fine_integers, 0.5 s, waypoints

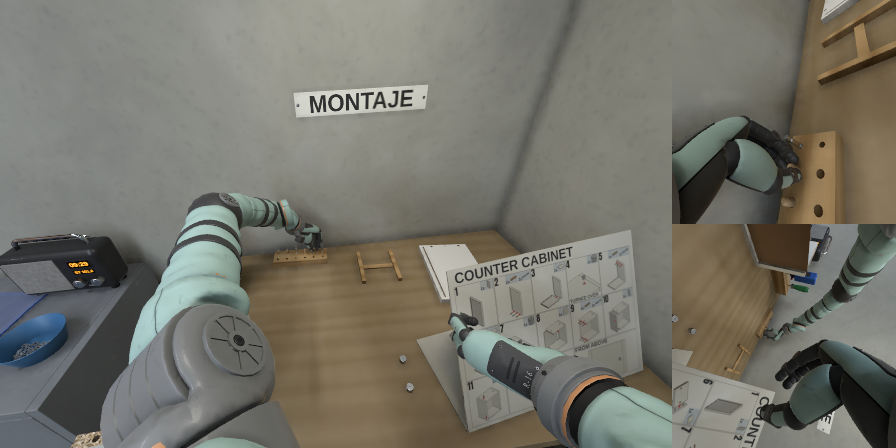R 337 125 286, 77 29 -57, -35 94 1, 30, tips 12 17 105, 17 60 105, 3 60 106. L 421 699 35, 0 1 -100, -99 -17 0, 2, tips 13 -32 104, 20 -47 105, 5 -46 105. Base. Head 53 31. Camera 75 75 591, 49 68 -55, 80 -60 -4
33677,12468,28559,-3821,21486,2076,3019,1218,1747,10471,1731,6022,10521,319,6031,10557,42116,69887,3540,-23957,20219,32,209,1310,-3163,10410,2002,-4670,10470,522,-4593,10504,0,0,0,9249,5434

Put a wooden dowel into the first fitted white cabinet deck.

33674,12473,28560,-3821,21487,2077,3012,1227,1744,10472,1714,5973,10532,316,6043,10558,41929,69846,6977,-23799,20420,46,0,1310,-3460,10306,1988,-4602,10450,522,-4395,10401,-4,2,-1,9244,5435
